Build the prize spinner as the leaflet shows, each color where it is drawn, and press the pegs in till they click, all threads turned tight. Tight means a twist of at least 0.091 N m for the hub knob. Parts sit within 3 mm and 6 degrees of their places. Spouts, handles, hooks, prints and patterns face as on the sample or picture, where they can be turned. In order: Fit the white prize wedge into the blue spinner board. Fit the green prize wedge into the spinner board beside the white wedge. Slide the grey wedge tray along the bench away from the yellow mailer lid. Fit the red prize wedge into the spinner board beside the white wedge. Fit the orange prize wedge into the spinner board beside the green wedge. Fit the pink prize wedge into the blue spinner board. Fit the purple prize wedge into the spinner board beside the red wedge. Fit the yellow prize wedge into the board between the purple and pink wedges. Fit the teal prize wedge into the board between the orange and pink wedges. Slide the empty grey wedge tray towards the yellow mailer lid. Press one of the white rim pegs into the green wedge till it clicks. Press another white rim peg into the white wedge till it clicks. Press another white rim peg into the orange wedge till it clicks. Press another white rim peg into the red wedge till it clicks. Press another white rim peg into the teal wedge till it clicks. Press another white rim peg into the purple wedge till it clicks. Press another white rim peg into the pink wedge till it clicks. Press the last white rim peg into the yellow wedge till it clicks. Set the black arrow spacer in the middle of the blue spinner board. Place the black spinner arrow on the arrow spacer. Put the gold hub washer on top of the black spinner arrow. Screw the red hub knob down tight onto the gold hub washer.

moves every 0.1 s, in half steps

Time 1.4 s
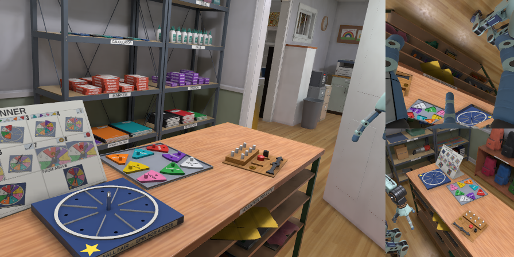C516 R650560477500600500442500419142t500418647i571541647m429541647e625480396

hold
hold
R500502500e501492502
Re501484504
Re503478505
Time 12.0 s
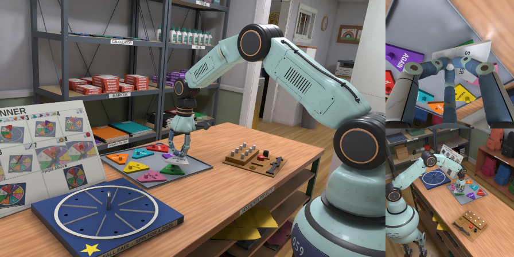C516 R498606536500600501445501416009t500488646i511506646m489506646e547499482

R445486406498526499500
R443486404498526499500
R440484402498526501500
R441486403499526502500
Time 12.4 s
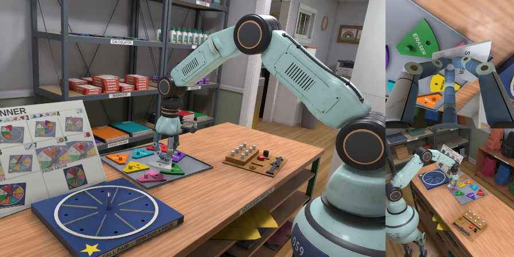C516 R485603515500600500430500429009t500488646i511506646m489506646e542494471

R443486406500526500500
R443486406498526499500
R443484406498526499500
R443486406500526500500
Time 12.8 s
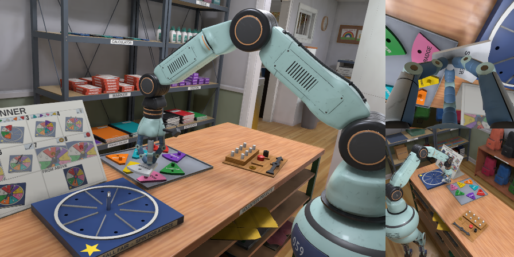C516 R472600495500600501417501444009t500488646i511506646m489506646e537492459

R443486404500526500500
R445486404498526501500
R443486404498526501500
R443488404500526500500
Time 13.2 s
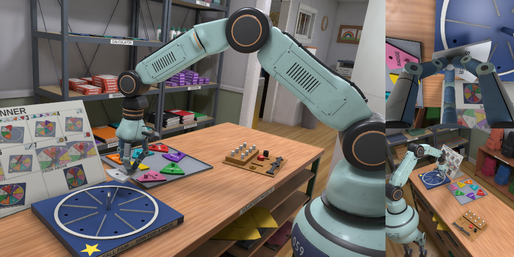C516 R460597474500600500408500461009t500488646i511506646m489506646e532493449

R441490405500524500500
R441494405499524502500
R443500404498526501500
R448510409498526499500
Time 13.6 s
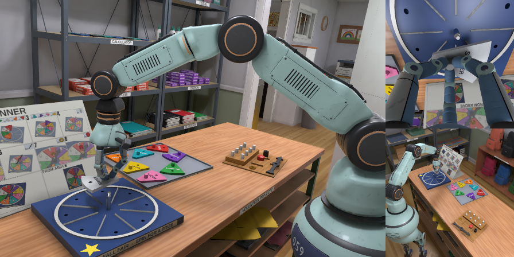C516 R448596453500600500402500479009t500488646i511506646m489506646e527498439

R450524416500526500500
R459544433499524502500
R471556452499518502500
R483548472499512502500
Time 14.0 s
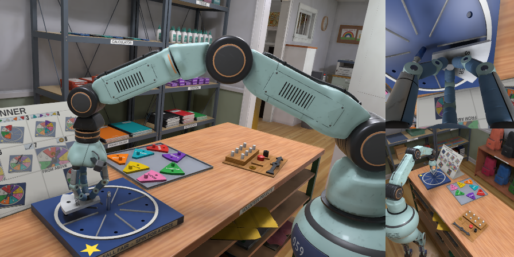C516 R440606440501600501400501495009t500488646i511506646m489506646e520509433

R491532487499506502500
R497516495
hold
hold
hold
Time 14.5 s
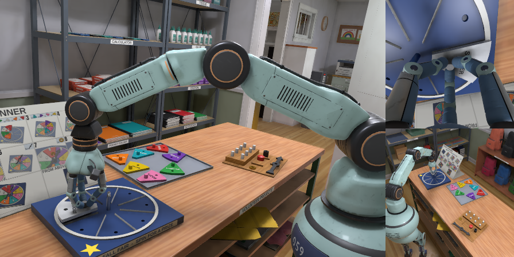C516 R439609439500600500400500497009t500488646i511506646m489506646e519512432

R499500504
R498504508499500502500
R499508510
R500512508499500502500
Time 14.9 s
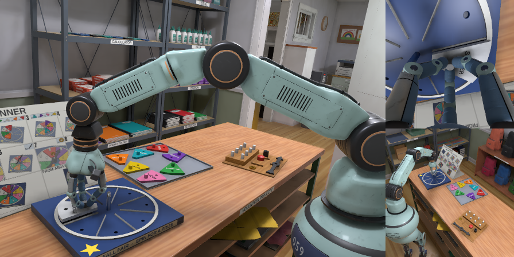C516 R439610440499600500400499497009t500488646i511506646m489506646e519513432

R501514504
R499512502
R498508499
hold
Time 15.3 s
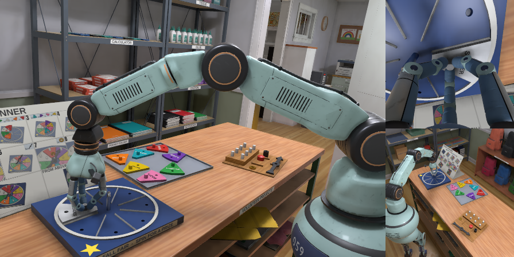C516 R439612441498600500400498497009t500488646i511506646m489506646e518514433

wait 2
Rt500505498i493496496m507496496
Rt500499500i499500500m501500500
Rt500498500i502501500m498501500
Rt500496500i504502500m497502500
Rt500493500i506504500m494504500
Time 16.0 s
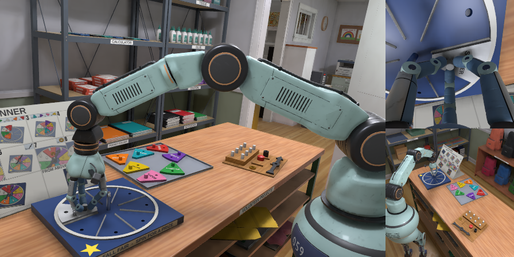C516 R439612441498600500400498497015t500485646i514508646m487508647e518514433

Rm494504500
Ri503502500m496502500
hold
R500496500
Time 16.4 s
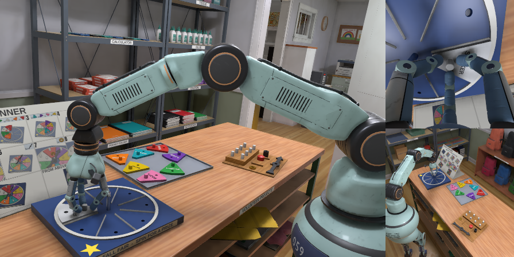C516 R439612441498600500400498497025t500479647i518510646m482510647e518514433

R501486502
R503470509
R509450519
R519442535
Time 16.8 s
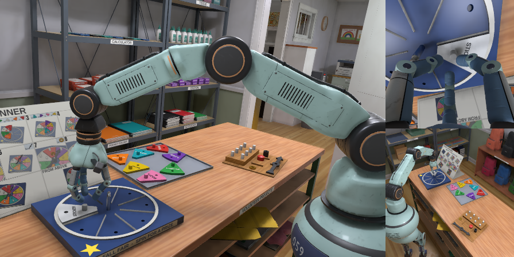C516 R440604444498600500400498497025t500479647i518510646m482510647e520510434

R529450555
R539468572500498500500
R546488585
R548500590
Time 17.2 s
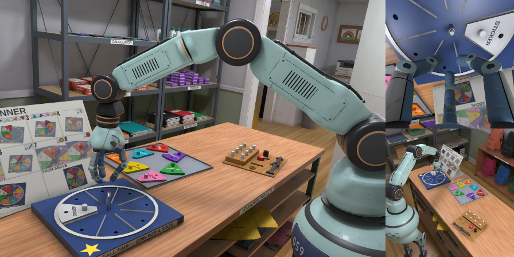C516 R449599460498600500400498496025t500479647i518510646m482510647e526500440

R550506592501500498500
R550508592
R551508595501498498500
R550508592
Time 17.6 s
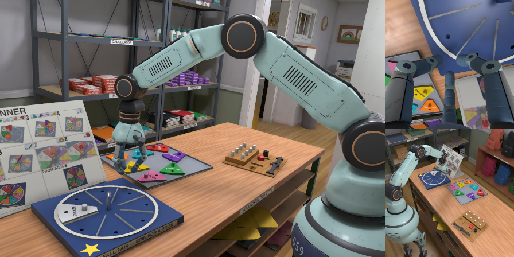C516 R460600480499600500400499495025t500479647i518510646m482510647e530496450

R550508592
R551508593
R550506592
R550508592501498498500
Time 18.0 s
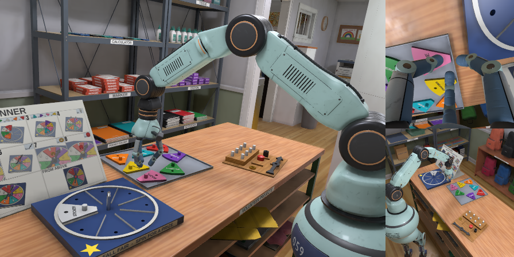C516 R471602500499600500400499495025t500479647i518510646m482510647e535495460

R550510592
R548512592
R548516590
R550518592
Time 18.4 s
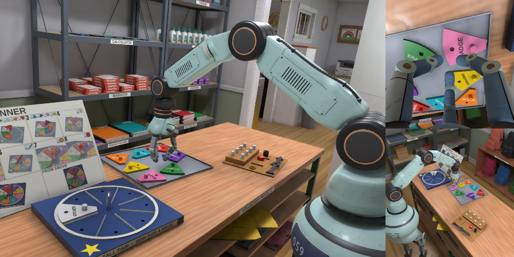C516 R482605520499600499400499494025t500479647i518510646m482510647e539498471

R550520592
R546522583
R539526570502498499500
R528524552
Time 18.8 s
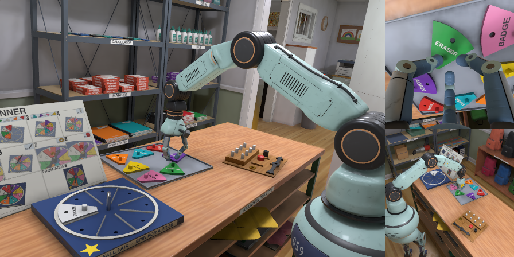C516 R491610537500600500400500493025t500479647i518510646m482510647e543504481

R515520532
R507512512500500500500
R501506502
hold
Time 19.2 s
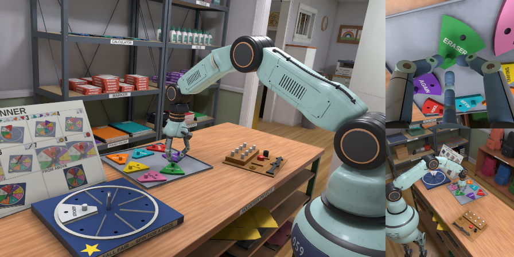C516 R493612540500600500400500493025t500479647i518510646m482510647e543507484

R500500500
hold
R500502500
R499508502
R501514502
R501520502
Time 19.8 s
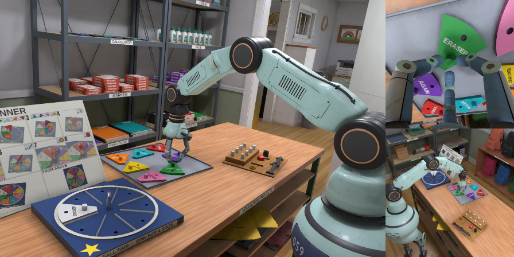C516 R493614540500600500400500493025t500479647i518510646m482510647e543508485

R502522501t500505500i496498500m505497500
R502518501
R500510500t500505500i496498500
Rt500505500i496497500m505497500
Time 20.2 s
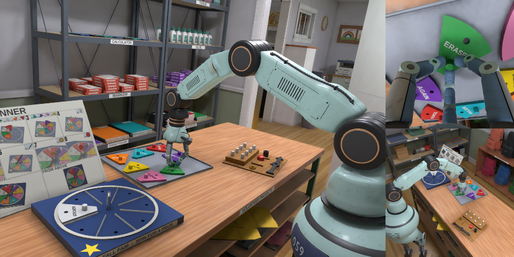C516 R493618540500600500400500493016t500484647i514509646m486508647e542510485

Rt500505500i496497500m505497500
Rt500505500i496497500m505497500
Rt500501499i498499499m502499498
Rt500505497i493496496m507496495
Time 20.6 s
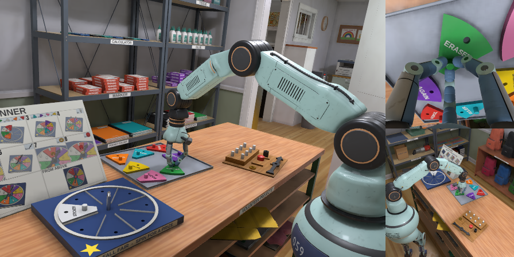C516 R493618540500600500400500493011t500487647i512507647m489507647e542510485

Rt500509495i488494493m512493492
R500496500t500511494i486492491m515492491
R500490500i487493492m514492492
R495480488500502500500
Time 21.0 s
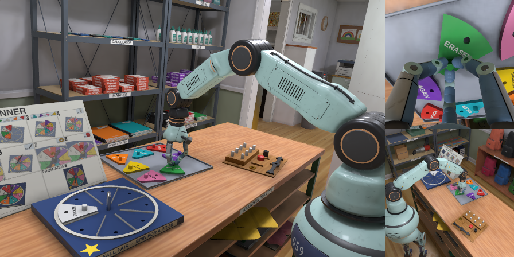C516 R493616540500600500400500493008t500488646i511507646m489506646e543509485

R486470469500504500500
R477466445500506500500
R467468423500508500500
R461470409500508500500
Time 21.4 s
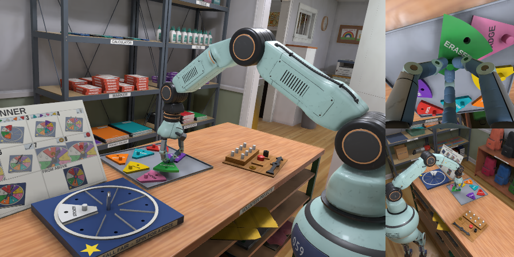C516 R487609527500600500400500498008t500488646i511507646m490506646e541502478

R459474400498510499500
R459476400498510499500
R459478400500510500500
R458476397500510500500
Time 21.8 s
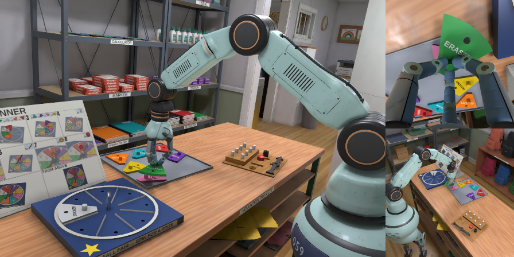C516 R478604505500600501400500506008t500488646i511507646m490506646e538495465

R457478399498510499500
R457478399498510499500
R459478402498510499500
R457478399498510499500
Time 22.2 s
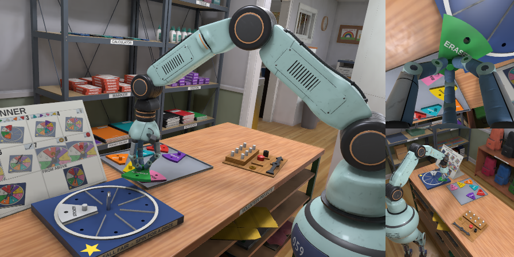C516 R469599483500600500401500513008t500488646i511507646m490506646e535491454

R457478399499510502500
R457480399499510502500
R458484397498510499500
R458490397498510499500
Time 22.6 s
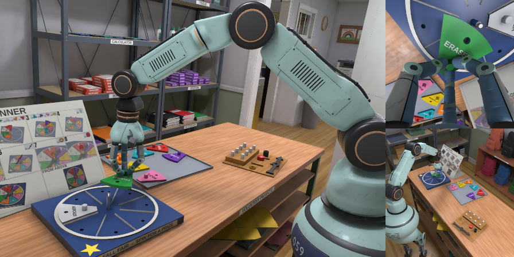C516 R459596461500600500402500521008t500488646i511507646m490506646e533490443

R458498397500510500500
R459506400499510502500
R461516407498510501500
R467534421498508499500
